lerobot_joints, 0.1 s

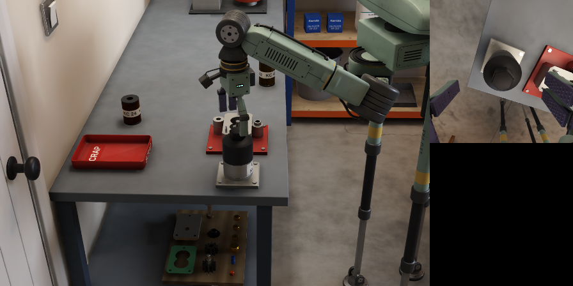R joints -65 110 64 88 -112 -115 149, 684 141 166, 0 0 -100, -3 -100 0, 120. Torso joints 542. Base. Camera 1103 1391 916, -24 -82 -52, -95 30 -4
{"j1.pos": -64.7, "j2.pos": 110.1, "j3.pos": 64.1, "j4.pos": 87.9, "j5.pos": -111.5, "j6.pos": -115.1, "j7.pos": 149.0, "grip.pos": 100, "t1.pos": 541.6, "forward.pos": 0.0, "left.pos": 0.0, "turn_left.pos": 0.0}

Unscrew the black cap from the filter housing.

{"j1.pos": -63.1, "j2.pos": 109.3, "j3.pos": 63.9, "j4.pos": 87.4, "j5.pos": -110.4, "j6.pos": -115.3, "j7.pos": 155.1, "grip.pos": 100, "t1.pos": 543.5, "forward.pos": -0.2, "left.pos": 0.0, "turn_left.pos": 0.0}
